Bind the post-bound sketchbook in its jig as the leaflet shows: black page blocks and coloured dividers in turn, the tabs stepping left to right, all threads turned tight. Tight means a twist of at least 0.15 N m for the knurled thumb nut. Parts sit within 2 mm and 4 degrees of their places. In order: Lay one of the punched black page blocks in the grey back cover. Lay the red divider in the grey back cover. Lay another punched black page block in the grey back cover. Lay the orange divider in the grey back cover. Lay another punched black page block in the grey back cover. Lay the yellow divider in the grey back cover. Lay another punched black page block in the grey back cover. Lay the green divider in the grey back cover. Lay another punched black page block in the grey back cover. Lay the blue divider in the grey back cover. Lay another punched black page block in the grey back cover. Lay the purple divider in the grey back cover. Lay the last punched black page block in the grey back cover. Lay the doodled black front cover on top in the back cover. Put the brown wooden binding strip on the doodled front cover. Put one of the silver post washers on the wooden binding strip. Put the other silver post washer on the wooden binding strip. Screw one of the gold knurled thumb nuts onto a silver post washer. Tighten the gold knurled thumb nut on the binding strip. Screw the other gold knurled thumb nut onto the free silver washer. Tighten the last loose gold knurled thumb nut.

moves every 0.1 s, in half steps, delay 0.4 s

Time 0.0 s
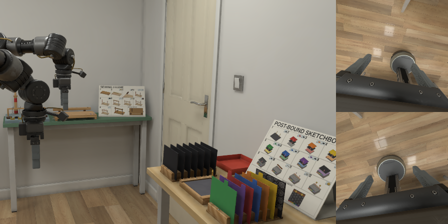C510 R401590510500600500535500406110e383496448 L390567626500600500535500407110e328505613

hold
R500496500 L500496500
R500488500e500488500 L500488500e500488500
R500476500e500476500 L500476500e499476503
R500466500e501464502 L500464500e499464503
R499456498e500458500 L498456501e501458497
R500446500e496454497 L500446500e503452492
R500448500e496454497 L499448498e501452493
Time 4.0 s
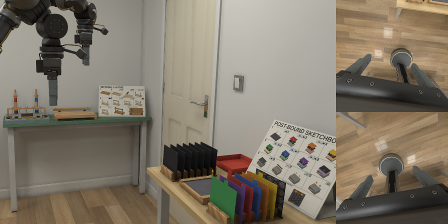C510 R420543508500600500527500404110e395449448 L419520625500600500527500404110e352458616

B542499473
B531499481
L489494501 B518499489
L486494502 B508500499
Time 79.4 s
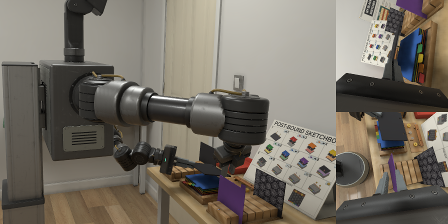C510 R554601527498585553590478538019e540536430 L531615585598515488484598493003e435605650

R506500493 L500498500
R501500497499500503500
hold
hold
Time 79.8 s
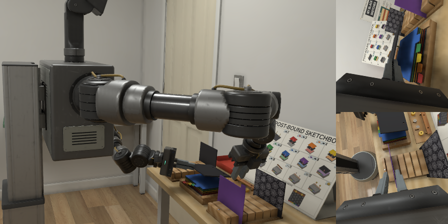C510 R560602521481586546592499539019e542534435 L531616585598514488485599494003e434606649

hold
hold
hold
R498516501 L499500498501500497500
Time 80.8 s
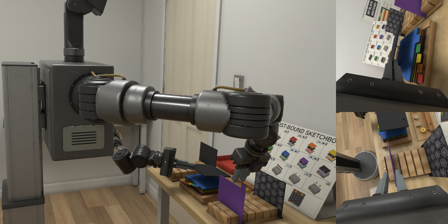C510 R560605520479586546592502539019e543535436 L531616585598513488486599494003e434607649

R500500500500500500500 L500520500499500503500
R499500498 L500512500
hold
hold
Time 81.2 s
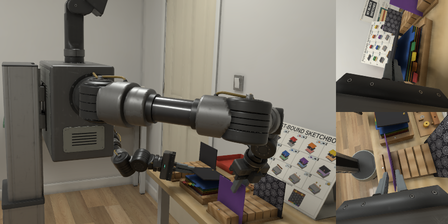C510 R560613520479587545592502539019e543538437 L531620585598512487487599494003e432608649

hold
hold
R500482500 L500500500500500500510
R500462500 L500500500500500500507
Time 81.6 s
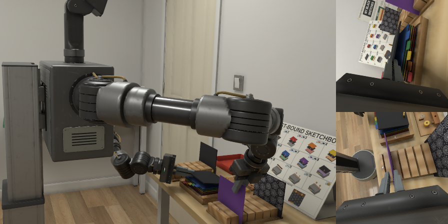C510 R560613520479587545592502539004e543538437 L531623585598514487486599494003e432608648

R500434500
R499412503
R499398503
R497398504500500500500
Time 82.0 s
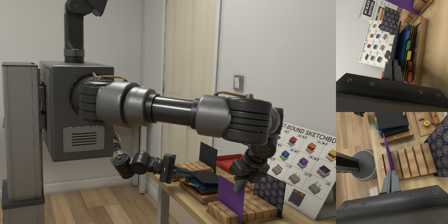C510 R560612520479587545592502539001e543538437 L531623585598514487485599494003e432608648

R492412511504500494500
R485432520507500486500e491468491 L497500499
R474460534509500478500e491482486 L488500499
R467482547512500470500 L477500498500500500510
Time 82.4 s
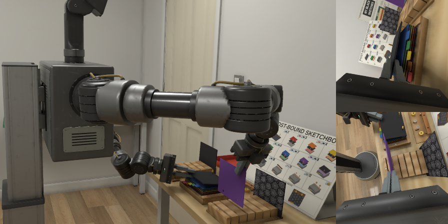C510 R560595520479587545592502539001e543530436 L531623585598514487486599494010e432608648

R460498552513500467500 L464498499
R459504554514500465500 L457492503497500504500
R458508557516500464500 L459482512494500511500e481486526
R460510556517498466500 L468472522491500519500
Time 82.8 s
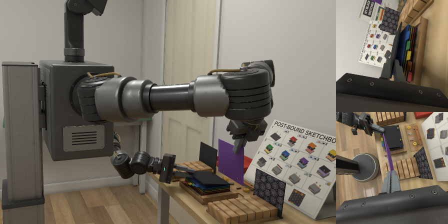C510 R557580524488586549592491539001e541523434 L530623585598513487486599494010e431608648

R461512558517498466500 L480460534489500527500
R464514555515500466500 L487454539487500533500
R468514550513500467500 L492454539487502533500
R473514546512500470500 L494458534488502530500
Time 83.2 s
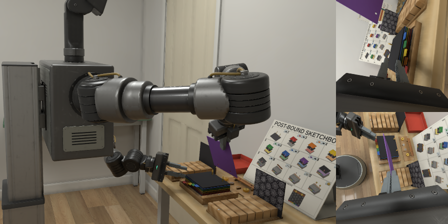C510 R549581536509581557586464537001e542526435 L522621586598517487482598492020e426608651

R476516542511500473500 L494460534489500527500
R481518535510500475500 L492464530490500525500
R486522531511500477500 L492468530490500525500
R489524529509500478500e506566526 L493472532492500526500
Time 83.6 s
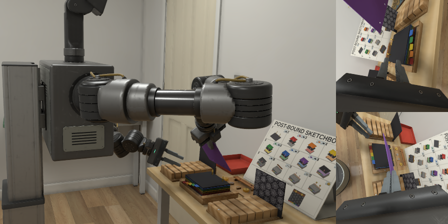C510 R541584547528570566574441532001e546531445 L519612593592536484462591484020e429593665

R495524522509500482500e492572506 L497480532493500523500
R497524517508500485500e483590483 L504488527494500520500e516412506
R498524514507500486500e472614469 L506492526495500518500e508438503
R496520520507498486500e451642461 L507488523496500515500
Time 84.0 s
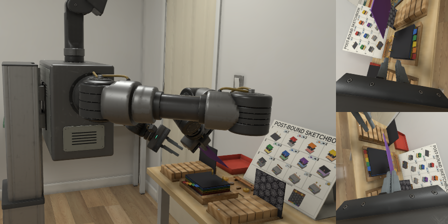C510 R537588555539558571562426527001e550539456 L517604599585549480447581476020e439561679

R499522516507498486500e423668454 L507490523496500515500
R501520515507498486500e398680462 L509494524494500516500
R503518512508500485500e374678475 L514498524493500514500
R506518513508502485500e362664494 L517500527495500513500
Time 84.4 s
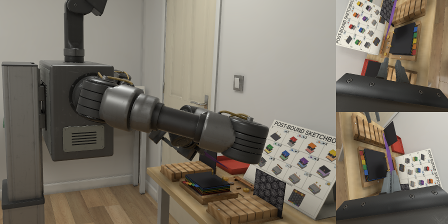C510 R536593560546549574552418522001e547557455 L517601605577559478437572473020e442540681

R510522511507502486500e362640507 L517500527495500513500
R511522510508502485500e373612516 L517500527495500513500
R510528513510502480500e364600526 L527502538493500519500
R509542520512502474500e360588531 L542506557489500527500
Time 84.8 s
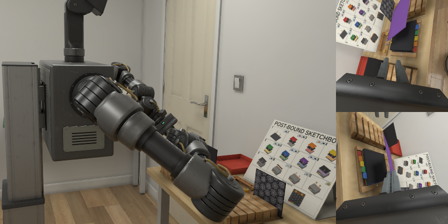C510 R536598563549542577544413520001e529591449 L519599610571566475430564470020e441532681

R509550520513502472500e382562522 L554506572485500534500
R506546513511502473500e420534509 L557506579486500535500
R503534505509502478500 L556506577487500537500
R500524500507502486500 L555506576487500537500
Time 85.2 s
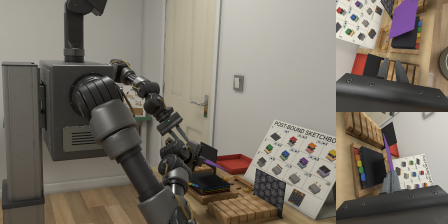C510 R537604566553533578535408515001e504614451 L524600617563572472423555467020e441528681

R500514500505500491500 L554504572486500535500
R500506500503500496500 L549504567487498533500
L543504559489498527500
L532502545491500519500
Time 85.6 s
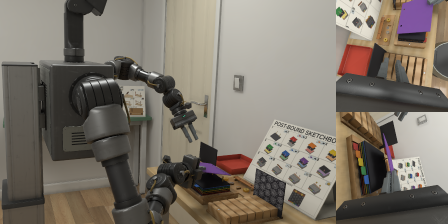C510 R538613569558518579518402509001e486623453 L535601633543583464412530463020e448524677

L522500527497500512500
L510500513
L503500505501500502500
hold
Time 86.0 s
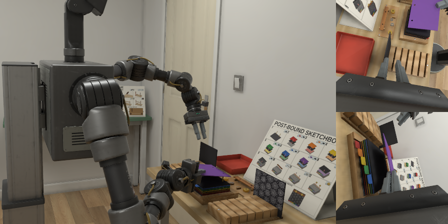C510 R538615569559514579515401506001e483624453 L544602646525586456408507461020e467524664

hold
R500500500
hold
hold
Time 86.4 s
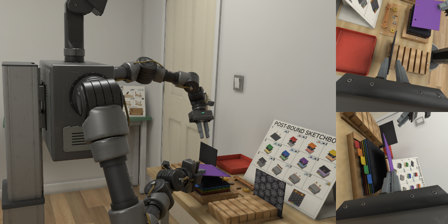C510 R538615569559514579515401506001e484624453 L548602651518587454408498461020e475525656

hold
R498502501501500497500 L500516500
R498506501 L499532498
R497510499501500497500 L499546498
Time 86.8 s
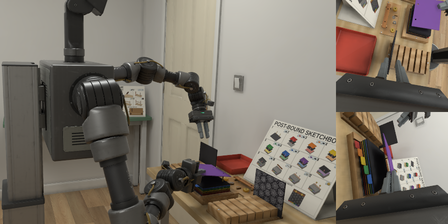C510 R538615569559514579515401506001e484624453 L548602651518587454408498461020e475525656

R497514499 L499548498
R497520499 L497538499500498500500
R500524500501500502500 L500518500500498500480
R500522500 L500504500
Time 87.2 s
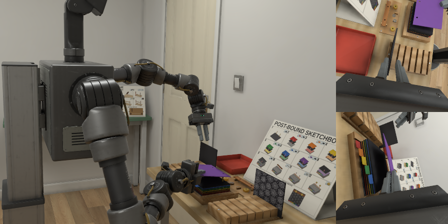C510 R538616569559513579513401506001e483624453 L548606651518587454408498461020e475528656

R500518500499500503500
hold
hold
hold
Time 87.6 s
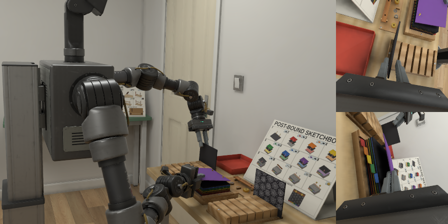C510 R538620569559513580514401505001e482624453 L548613651518587454408498460020e476533656

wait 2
R500500500500500500510 L500482500
R500500500500500500508 L500462500
L500434500
L500412500
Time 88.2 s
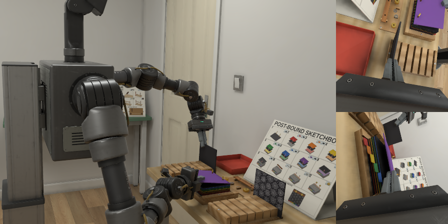C510 R538622569559514579515401506001e481624453 L548613651518587454408498460003e475533656

L500396500
L500394496499500498500
L497410484501500493500e466436518
R497500499 L493434470505502487500
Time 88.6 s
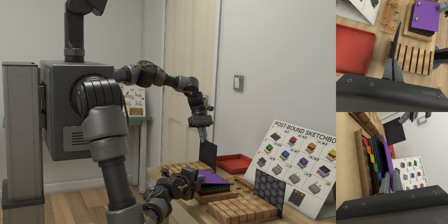C510 R538622569559514579515401506008e481624453 L548606651518587454408498460003e475528656

R490500493 L487462449509502478500
R482498486500500500511 L484482432512500470500
R476496476 L482494424512500465500
R471494467497500504500 L480502421514500465500
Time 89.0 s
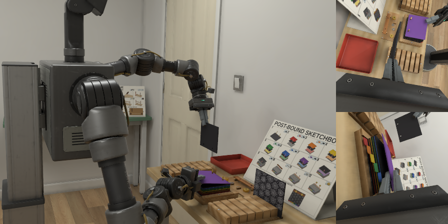C510 R538622569559514579515401506008e481624453 L548585649521587454408501460003e471514658

R479484461495500513500 L481508418514500465500
R495472461492500521500 L483510417514502465500e476516520
R511462462489500527500 L484514419514502465500e493514508
R521456464487500533500 L485516421514500465500
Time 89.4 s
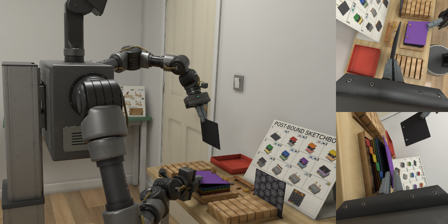C510 R535622566559514580515401506009e479624450 L545580637537585462410522461003e456512669

R522458467488500530500 L488516433512500468500
R520460471489498527500 L491512443510500473500
R517466474490498525500 L491514449509500476500
R517468474489500523500 L490518454509502478500
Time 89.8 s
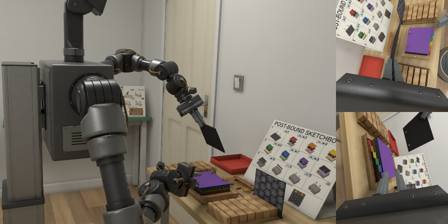C510 R532618559557524579525404510019e484620442 L542581622556577470418546465003e451515674

R517470474489500523500 L489522459509502478500
R519472474489500523500e609354506 L488524461509500478500
R525478473488500526500e578374510 L487530464509500476500
R532480474486500526500 L485538463510500473500e503600501
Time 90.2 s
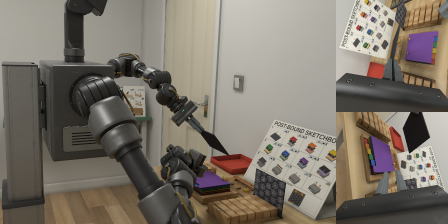C510 R537608552549543576546413519019e512601434 L540585607573564477432567470003e455521673

R537482476487498528500 L484542466510500473500
R543488480488500526500 L486540469509500476500
R544494486489500523500 L489536476508500479500
R545498492490500520500 L490534478508500479500
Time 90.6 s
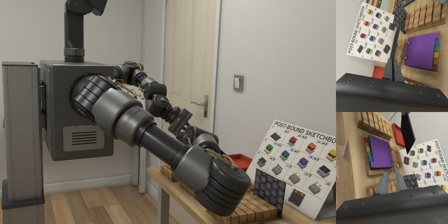C510 R541602547542555572559423524019e534573435 L537590598582553481443579476003e459532671

R553500491491500522500 L491536480509500476500
R570502489489498527500 L492546479511500473500
R589504487487498533500 L492552479512498470500
R595504486486500535500e527464549 L493548486511498471500
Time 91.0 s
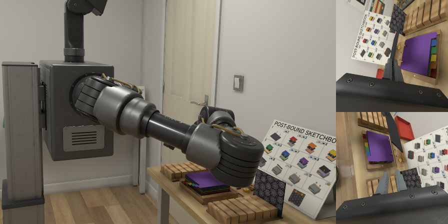C510 R549599543531567567572437530019e539558435 L534599591590541484457588482003e455561670

R595504486484500536500e531456561 L494538492509498476500
R593502487484500536500e535446579 L496526495508498483500
R589502487483500534500e532434596 L497518499504500489500
R578500488485502529500e531430603 L500508500502500495500
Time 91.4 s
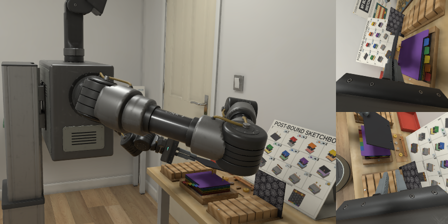C510 R564600541516577562582455535019e542553438 L532609586595526486472595489003e447590658

R566502491488502526500e520432614 L500504500501500497500
R556502492490502520500e509446624
R547500491492502515500e500462628
R533498495495500509500e496478604
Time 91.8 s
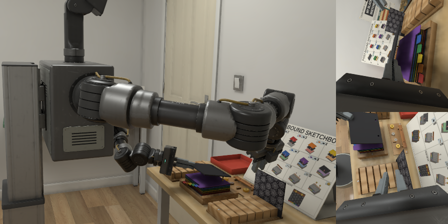C510 R583600538494585552590482540019e549542454 L531615585598515488484599493003e442600652

R519498498e495490551
Re497496508
hold
hold
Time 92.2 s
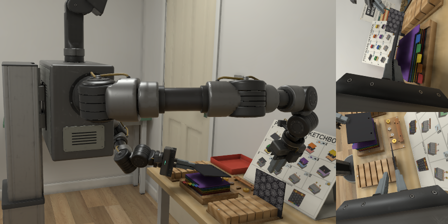C510 R595601536480586546592500539019e551531479 L531616585598514488485599494003e442600652

hold
hold
hold
hold
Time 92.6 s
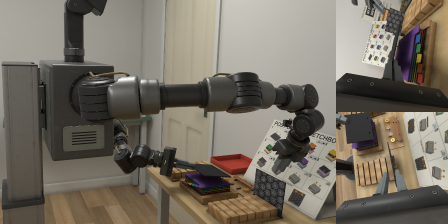C510 R597600536479586546592502540019e551529486 L531616585598514488485599494003e442600652

R499516498 L499500498501500497500
R499532498498502501500 L498504501
R499548498 L498510501501502497500
R498550501 L498514501
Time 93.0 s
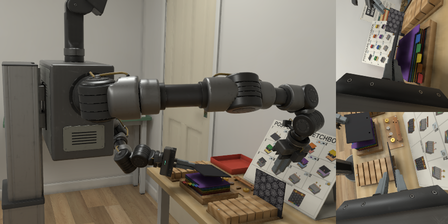C510 R597600536479586546592502540019e551529485 L531616585598514488485599494003e442600652

R498538501 L498518501e501502497
R500516500500500500480 L500520500e503502496
L500518500498500501500
L500514500
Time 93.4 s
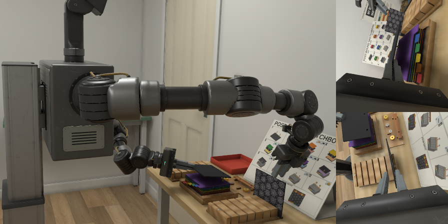C510 R597606536479587545592502539019e551533486 L531617585598513488487599495003e442600651

R500500500 L500506500
hold
hold
hold
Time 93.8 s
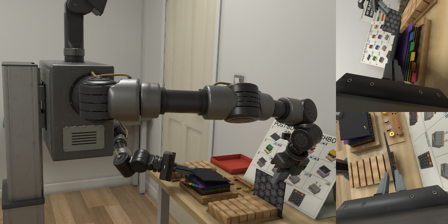C510 R597611536479587545592502539009e551536487 L531621585598513487487599494003e442601651

hold
R500484500 L500500500500500500510
R500462500 L500500500500500500507
R498432501
R498412501e498438486
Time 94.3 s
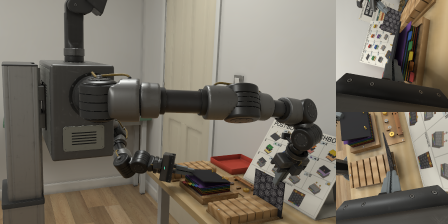C510 R597611536479587545592502539002e551536486 L531622585598513487486599494003e441601651

R498398501e496426486
R496396502501500497500e492430484
R486410509504500494500e493440452
R472434515506498489500
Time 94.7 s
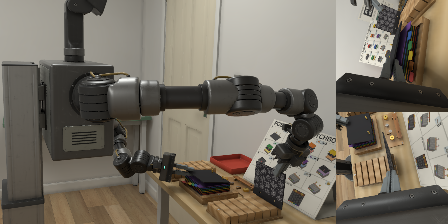C510 R597604536479587545592502539002e551531486 L531622585598513487486599494010e441601651

R456462523509498481500 L490500498
R444482531513500472500 L480500496500500500510
R436496537515500466500 L466496498499500503500
R429502542516500464500 L453492500498500505500
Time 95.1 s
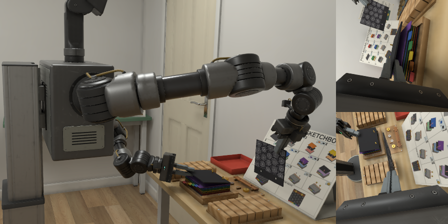C510 R595582537482587546592499539002e550517480 L531622585598513487486599494010e441601651

R426508546516498464500 L451486510496500511500
R426510546517498466500 L459476521493498519500
R428514545517498466500 L472464531490498527500e501456548
R432516543517500466500 L479456536487498533500e516428563
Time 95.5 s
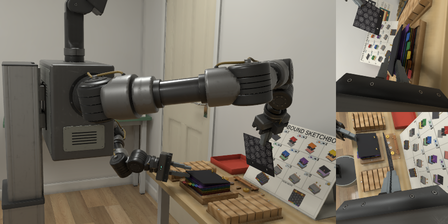C510 R584579544500585553589476538002e549520458 L526621584598514487485599494020e439602651

R439518540514500469500 L485456538488500532500
R446516536513498472500 L487460533489500529500
R454516533512498474500 L487464528490500527500e539350570
R461518525509500478500 L488468526491500524500e544324561
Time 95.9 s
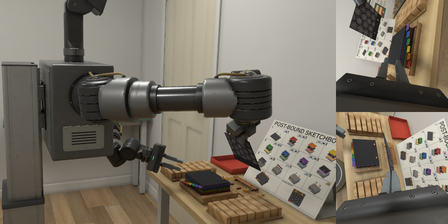C510 R568581553521575563579449534002e547527448 L518615589595528487470595488020e435599657

R466520518509500481500 L489474523493498523500e552306540
R467522515509500481500 L488476521493498523500e553298515
R467526515510500480500 L486478526493498523500
R467534513511498477500 L487484533492498526500e537316480
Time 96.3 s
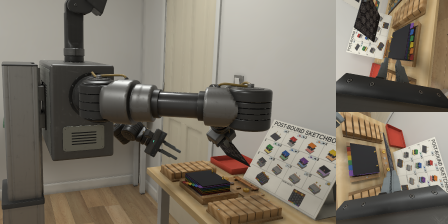C510 R558585560535563569567431529002e548534451 L515607596588545484452586481020e441575672

R467540513510498475500 L488488535493498528500e517350479
R468538511511500477500 L489494534493498528500e498394486
R471536509510500480500 L492500530494498525500e489436494
R477534508509500481500 L493508528493498523500e485466501
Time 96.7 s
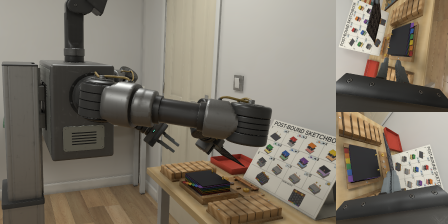C510 R551590564544553573556421524002e549544454 L513601600580557482441577475020e450538677

R481532507510502480500 L496508524494500520500e481480507
R477540508511502477500 L494510529492500526500e477492508
R477550508512502470500 L492514535490498531500e470502516
R481550507512502470500 L489520543488498536500e467516520
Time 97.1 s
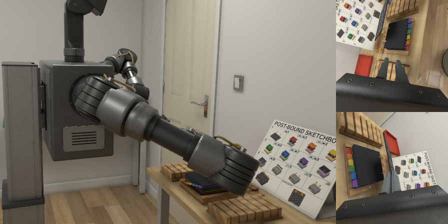C510 R544598566550541576543412519002e541571450 L510600607570569479429564471020e449517675

R486544504512502474500 L489522543487498537500e475524516
R492536502509502481500 L490520544487498537500e485518509
R496526500507502486500 L491520542487498537500
R497514499505500491500 L490518540488498535500
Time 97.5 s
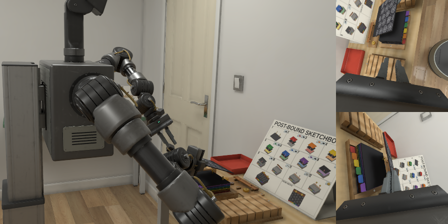C510 R539606568555529579530406514002e522600451 L509603612558578475419549467020e444515677

L490516536489500534500
R500502500 L491512528490500527500
L494508520493498519500
L497504512496498511500
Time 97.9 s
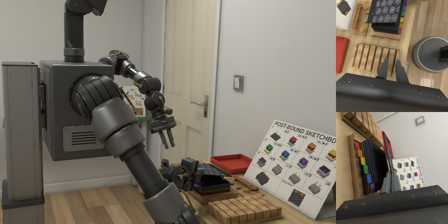C510 R537615568559515579516401507002e511610451 L507608622533588467410519462020e440518680

L500500504500500504500
hold
hold
hold
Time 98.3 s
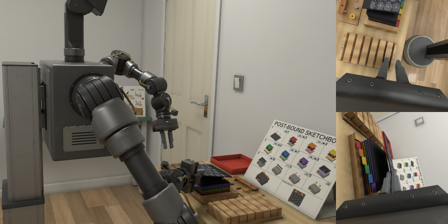C510 R537615568559514579515401506002e510610451 L505610628518590461408501460020e442518679

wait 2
R498502501501500497500
R498504501
R496510500501502497500
R497514499501502497500
